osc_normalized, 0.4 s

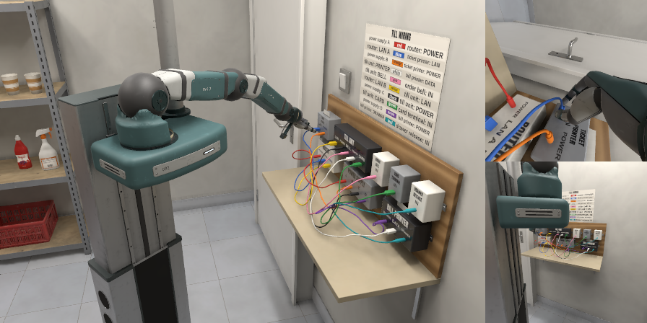R -34 845 1080, 46 68 -57, -82 57 0, 7, tips 15 31 125, 15 62 126, 6 44 75. Base. Camera 859 -500 1664, -63 65 -41, 73 68 -3

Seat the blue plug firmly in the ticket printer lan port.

[0.002, -0.002, -0.003, 0.000, 0.000, 0.000, 1.00, 0.012, 0.090, -0.035, 0.021, -0.091, -0.034, 0.000, 0.000, -0.019, 0.000, 0.000, 0.000]
